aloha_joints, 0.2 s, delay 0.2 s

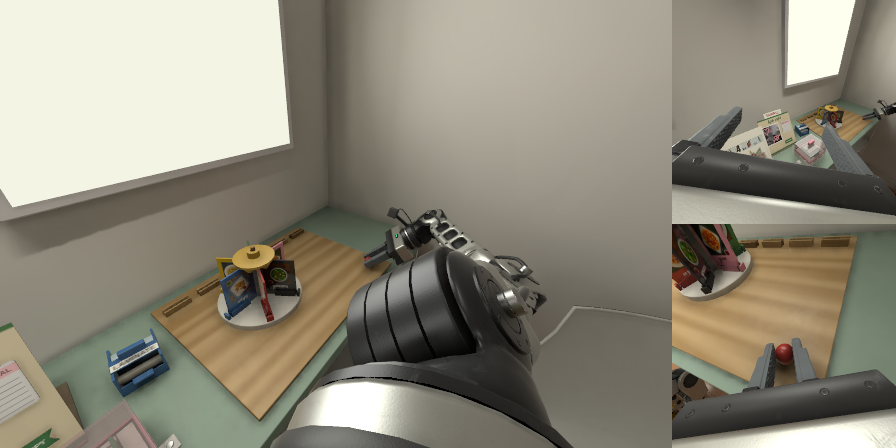R joints 135 132 -113 57 -68 81 -88, 184 -686 31, 77 20 -60, 25 -97 0, 23. L joints 19 58 46 135 -63 74 -11, 304 240 439, 60 -79 -11, -79 -57 -22, 110. Torso joints 333. Base. Head -70 28. Camera 71 -86 474, 29 -83 -47, -94 -33 0
[0.334, 1.005, 0.798, 2.357, -1.096, 1.288, -0.186, 1.00, 2.363, 2.297, -1.977, 1.000, -1.184, 1.405, -1.537, 0.21, 0.333, 0.000, 0.000, 0.000, -1.229, 0.494]

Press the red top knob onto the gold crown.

[0.336, 1.009, 0.797, 2.355, -1.095, 1.287, -0.185, 1.00, 2.305, 2.337, -1.912, 1.232, -1.207, 1.367, -1.356, 0.00, 0.332, 0.000, 0.000, 0.000, -1.227, 0.495]
